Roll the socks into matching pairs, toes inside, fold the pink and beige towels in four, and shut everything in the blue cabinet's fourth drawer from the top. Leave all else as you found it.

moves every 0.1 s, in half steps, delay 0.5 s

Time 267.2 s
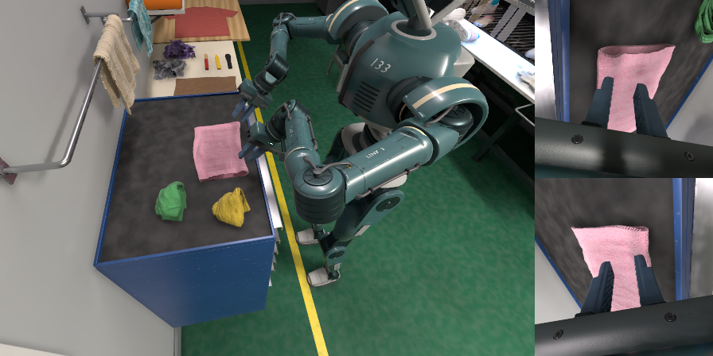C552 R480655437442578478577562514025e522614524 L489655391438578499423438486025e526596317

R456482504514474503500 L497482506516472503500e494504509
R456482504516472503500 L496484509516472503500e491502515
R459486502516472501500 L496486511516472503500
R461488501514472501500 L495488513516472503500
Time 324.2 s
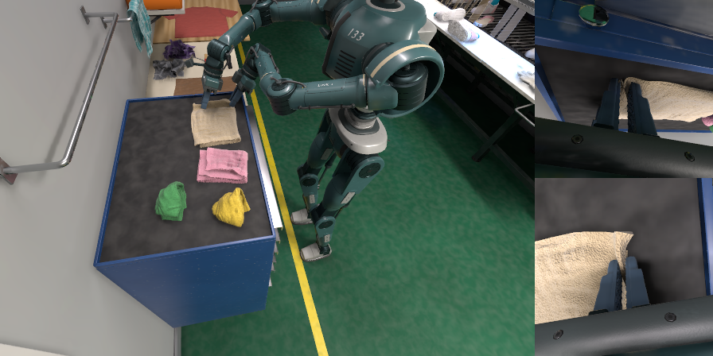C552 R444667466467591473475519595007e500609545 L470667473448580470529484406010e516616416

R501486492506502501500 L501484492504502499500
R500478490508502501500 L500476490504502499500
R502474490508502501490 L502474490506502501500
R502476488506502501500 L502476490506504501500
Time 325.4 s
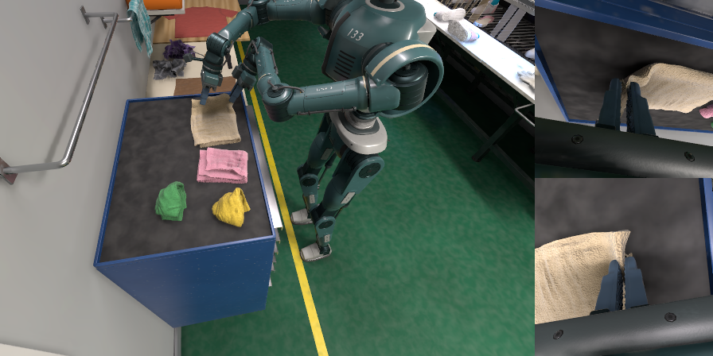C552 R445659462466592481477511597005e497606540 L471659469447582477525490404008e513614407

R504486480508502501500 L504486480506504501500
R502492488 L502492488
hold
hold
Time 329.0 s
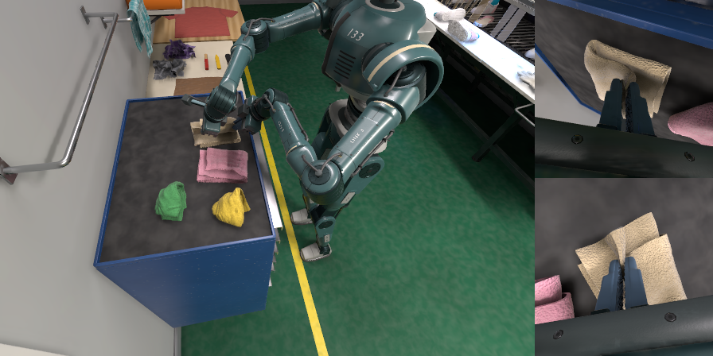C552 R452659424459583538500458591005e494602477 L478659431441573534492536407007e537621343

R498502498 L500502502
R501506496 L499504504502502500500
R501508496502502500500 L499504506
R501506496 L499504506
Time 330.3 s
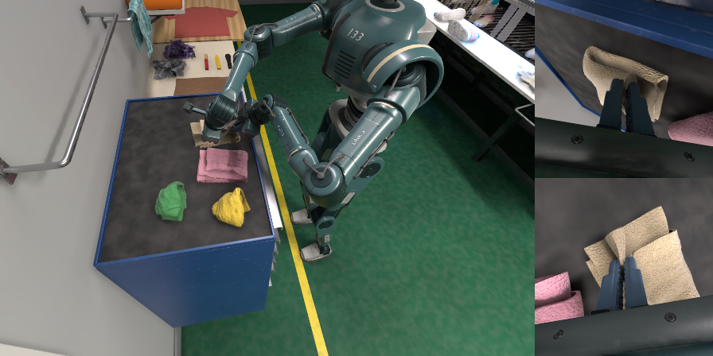C552 R453662422459582540501457590005e497604471 L478662432442573537490538408007e538622342

hold
R500500500
hold
L500500498
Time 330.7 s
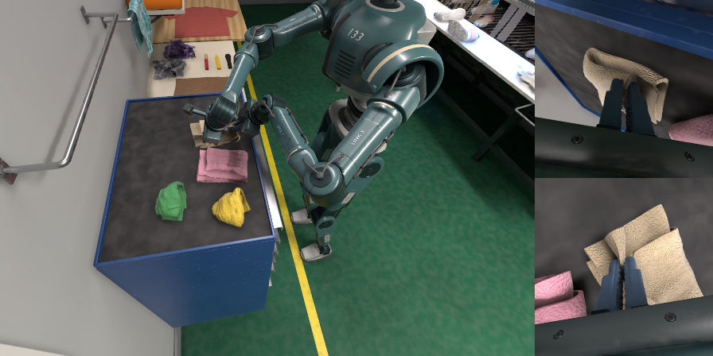C552 R453663421459582540501457590005e497604470 L478662432442573537490538408007e538622342

hold
hold
hold
R502496490 L502498488498500500500
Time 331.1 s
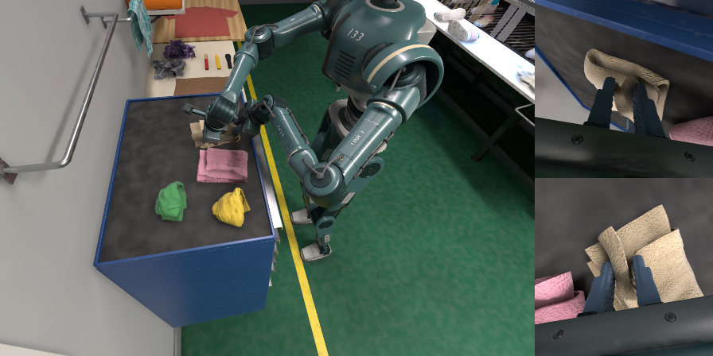C552 R453663421459582540501457590022e497604470 L478662433442572537490539408022e538622342

R506492481498500500500 L506494479496498499500
R507488475496498499500 L507492473496496501500
R506486477494498499500 L507492473494496501500
R504486478492498499500 L505492472492496499500
R503484476490496498500 L505490472490494498500
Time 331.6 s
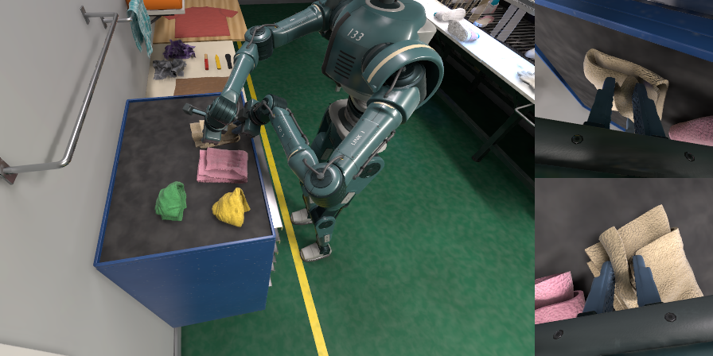C552 R453663421459582540501457590022e497604470 L478662432442572537490539409022e538622342

R502482478488494498500 L504488476490492498500
R503482484488494498500 L503484482490492498500
R502480490488496498500 L501480486490492498500e483480503
R500478490486496497500 L500478488488492498500
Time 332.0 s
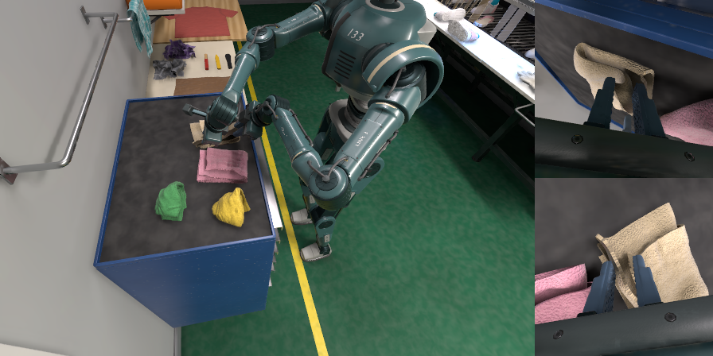C552 R454660417459583538500459591022e499603467 L480661427441573533492536407022e540621339

R500476490486494497500 L502474490488492498500
R499476494488494498500 L503472493489494496500
R501476494488496498500 L501472494488492498500
R501476494486496497500 L499474496490492498500
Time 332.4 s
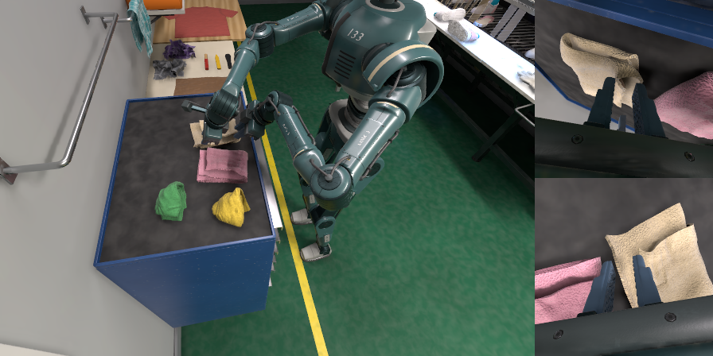C552 R455657412459587529496466594022e498601469 L480658422440576525497529404022e540618338

R499474496486496497500 L501474496490492498500
R498474498488496498500 L501474496488492498500
R500474500488494498500 L500474498488492498500
R500474500488494498500 L500474498490492498500
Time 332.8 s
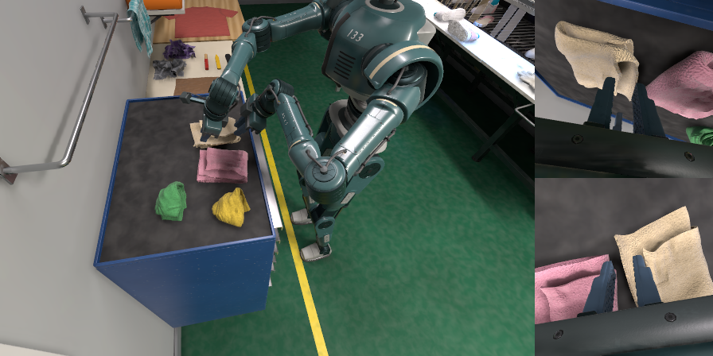C552 R455652410460590519492476597022e495599473 L481652420441579515503521402022e536614340

R498474500488496498500 L498474498490494498500
R500474500488496498500 L501474496488494498500
R500474502488496498500 L500474498488492498500
R497476504490496500500 L500476500490492498500
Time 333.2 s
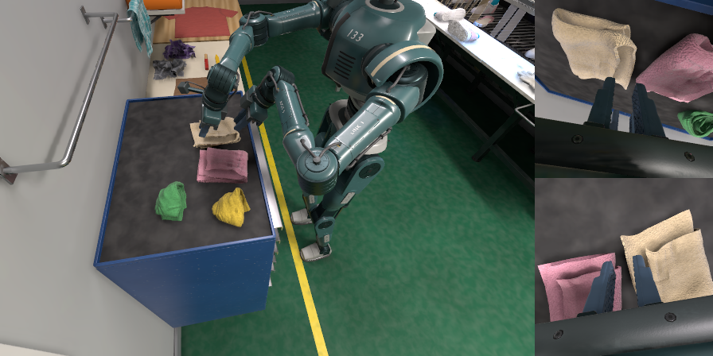C552 R455646410461592509488485598022e492597478 L481646419441581505509513401022e531611343

R498484502494496501500 L500486500
R500494500498498500500 L500496498
hold
hold
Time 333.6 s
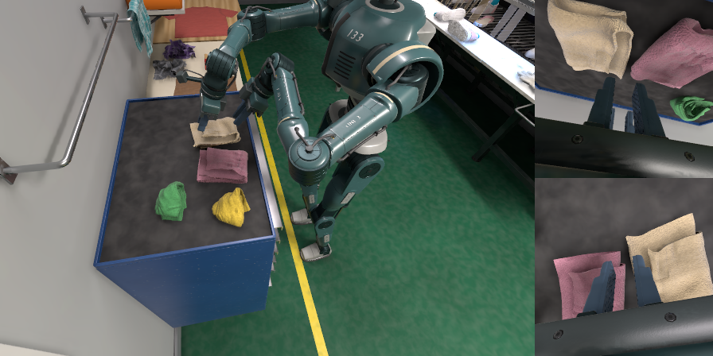C552 R455640409463593499484495599022e490596484 L481641418442581495514504401022e526607347

R497502526500500498490 L505498464501500496540
R492502551 L510496429501500494540e549488436
R493504560500500498500 L510496416501500494540e560484430
R496504554 L507498418501500494540e563488437
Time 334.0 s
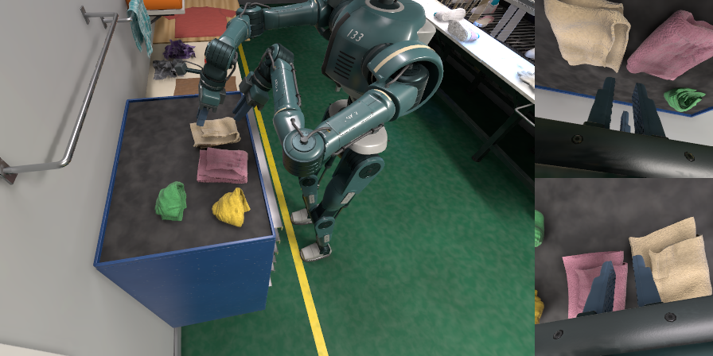C552 R455637410463593493482500598022e489595487 L481637418443582489518500402022e523605350

R497506548501500496500 L502500423501498494540e559492448
R496508542 L499500429501500494540e555490457
R500508531500500498500 L494500438501500492540
R504508521501500496500 L490500443501500492540
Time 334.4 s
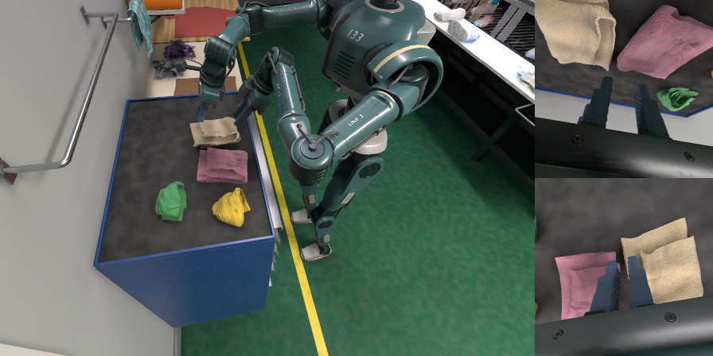C552 R454637415464593494482500598012e488595493 L482637410445583490518500402031e529604343

R508508514 L485504448501500494534
R512510510501500496500 L479506449501500494500
R517514507501500496500 L471510452501500492500
R521518508501500496500 L463514450501498492500
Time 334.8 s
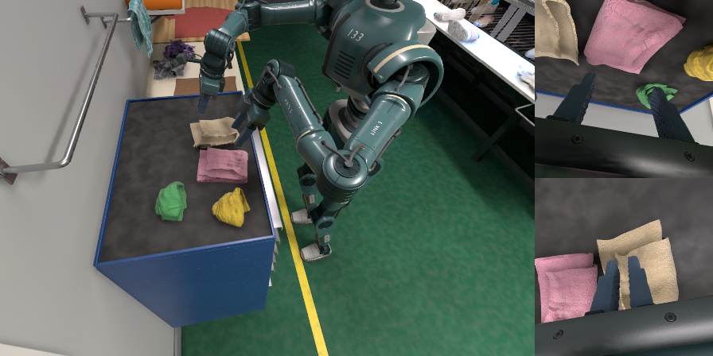C552 R453638426466594494482500598012e487597503 L482637393449585490518500402067e542601331

R524520511501500496500 L456518451501500494500
R526522511501500496500 L450518452501500494500
R531524510501500496500 L442520454501500494500
R535526509501500496500 L435524457501500494500
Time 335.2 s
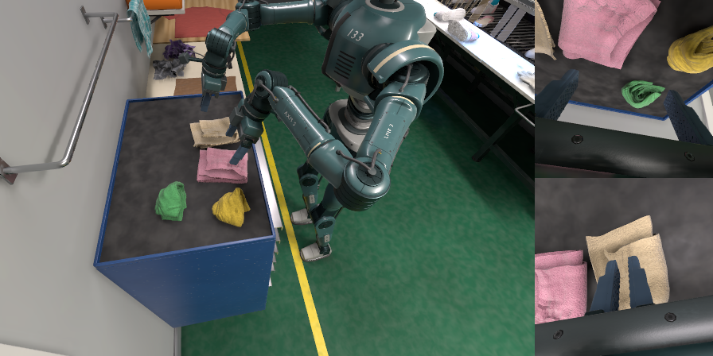C552 R455640430468595494482500598012e487598507 L479637381454588491518500402103e549600326

R539526509501500496500 L428528460501500492500e463504524
R541528508501500496500 L426530463501500492500e456502530
R543532508501500496500 L418530468501500494500e445502541
R541530508501500496500 L421530475501500496500
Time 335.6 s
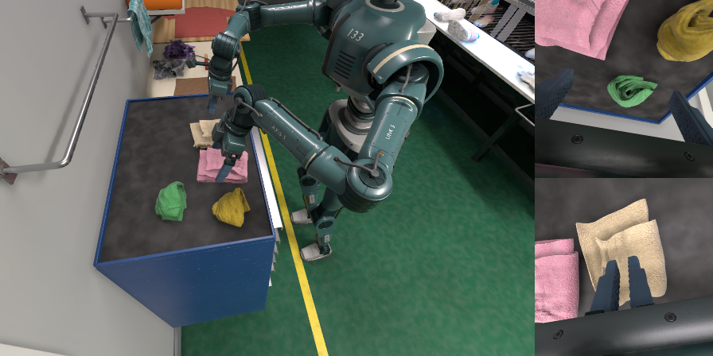C552 R460644432471595494482500598012e488600509 L470641370459591492518500402110e549601326

R526518505 L450518484500500498500
hold
R502500500 L498498500
hold
